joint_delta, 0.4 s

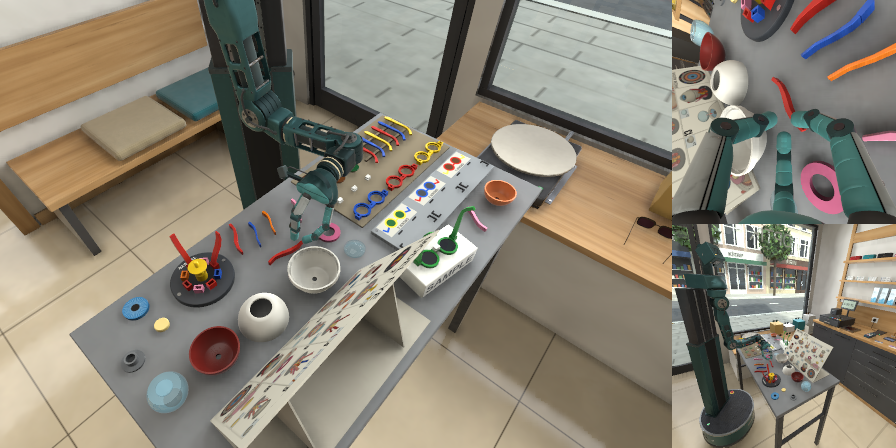R joints -57 1 92 -86 -94 -92, 419 122 42, 57 -44 -69, -55 42 -72, 19, tips 0 -18 152, 16 9 153, -15 9 152. Torso joints 731. Base. Camera 1014 160 759, -65 5 -75, 7 100 1

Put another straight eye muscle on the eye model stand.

R501501489502502510501t500500500i500500500m500500500 B500500500
